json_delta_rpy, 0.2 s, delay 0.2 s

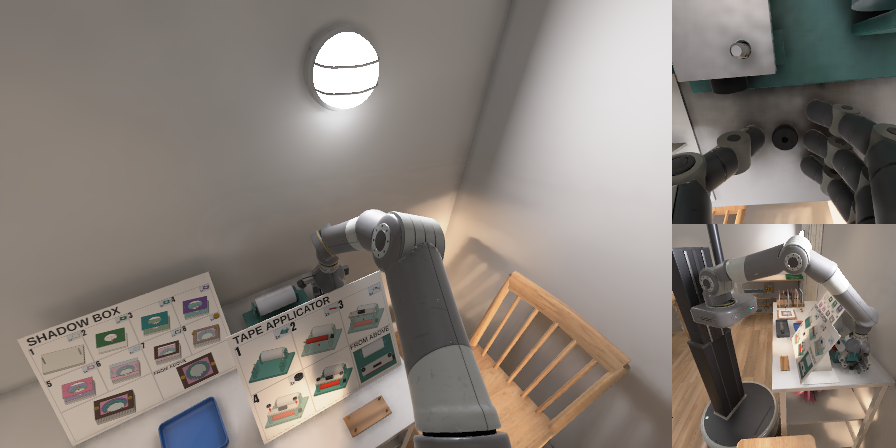R 707 167 24, 0 0 -100, 94 35 0, 36, tips 0 -31 176, 30 28 178, 0 29 178, -30 29 178. Base. Camera 25 156 936, 77 -1 -64, -1 -100 0

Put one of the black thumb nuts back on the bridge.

{"arm": {"grip": 0.10, "thumb": {"thumb_x": 0.0, "thumb_y": 12.4, "thumb_z": 0.0}, "index": {"index_x": 0.0, "index_y": -13.0, "index_z": 0.2}, "middle": {"middle_x": 0.0, "middle_y": -12.7, "middle_z": 0.1}, "ring": {"ring_x": 0.0, "ring_y": -12.9, "ring_z": 0.3}}}
